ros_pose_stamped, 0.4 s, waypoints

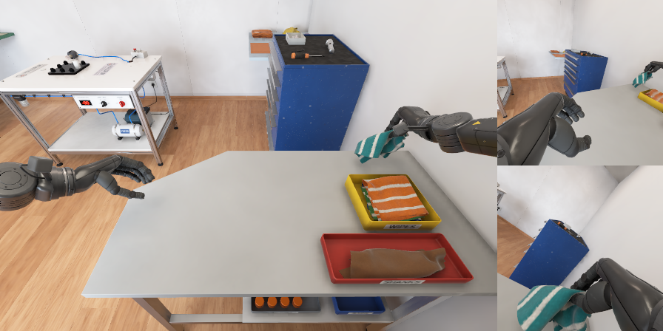R 698 -461 173, 48 -4 -88, 87 -7 48, 1, tips 16 34 126, 26 48 125, 4 53 127, -13 48 123, -28 49 110. L 462 257 173, 0 -72 -69, -98 13 -15, 35, tips 15 -22 125, 21 -72 125, 4 -72 125, -12 -73 122, -27 -75 109. Base. Head 0 40. Camera 103 0 574, 73 0 -68, 0 -100 0
right_pose: {position: {x: 0.6984, y: -0.4609, z: 0.1730}, orientation: {x: 0.711, y: 0.657, z: 0.170, w: 0.182}}
right_gripper: {position: 0.0012}
right_thumb: {thumb_x: 0.0156, thumb_y: 0.0342, thumb_z: 0.1255}
right_index: {index_x: 0.0256, index_y: 0.0476, index_z: 0.1248}
right_middle: {middle_x: 0.0043, middle_y: 0.0532, middle_z: 0.1268}
right_ring: {ring_x: -0.0127, ring_y: 0.0484, ring_z: 0.1225}
right_little: {little_x: -0.0279, little_y: 0.0489, little_z: 0.1095}
left_pose: {position: {x: 0.4615, y: 0.2570, z: 0.1725}, orientation: {x: 0.583, y: -0.710, z: 0.306, w: 0.248}}
left_gripper: {position: 0.0355}
left_thumb: {thumb_x: 0.0151, thumb_y: -0.0216, thumb_z: 0.1245}
left_index: {index_x: 0.0211, index_y: -0.0722, index_z: 0.1254}
left_middle: {middle_x: 0.0042, middle_y: -0.0720, middle_z: 0.1253}
left_ring: {ring_x: -0.0122, ring_y: -0.0725, ring_z: 0.1220}
left_little: {little_x: -0.0272, little_y: -0.0750, little_z: 0.1093}
base: {forward: 0.0000, left: 0.0000, turn_left: 0.000}
head: {pan: 0.001, tilt: 0.697}

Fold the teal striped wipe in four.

right_pose: {position: {x: 0.6977, y: -0.4245, z: 0.2407}, orientation: {x: 0.693, y: 0.673, z: 0.186, w: 0.179}}
right_gripper: {position: 0.0000}
right_thumb: {thumb_x: 0.0177, thumb_y: 0.0624, thumb_z: 0.1145}
right_index: {index_x: 0.0200, index_y: 0.0363, index_z: 0.1204}
right_middle: {middle_x: 0.0040, middle_y: 0.0444, middle_z: 0.1229}
right_ring: {ring_x: -0.0125, ring_y: 0.0480, ring_z: 0.1219}
right_little: {little_x: -0.0278, little_y: 0.0497, little_z: 0.1095}
left_pose: {position: {x: 0.4637, y: 0.2441, z: 0.1767}, orientation: {x: 0.569, y: -0.694, z: 0.335, w: 0.286}}
left_gripper: {position: 0.0356}
left_thumb: {thumb_x: 0.0152, thumb_y: -0.0214, thumb_z: 0.1245}
left_middle: {middle_x: 0.0043, middle_y: -0.0720, middle_z: 0.1253}
left_little: {little_x: -0.0271, little_y: -0.0752, little_z: 0.1093}
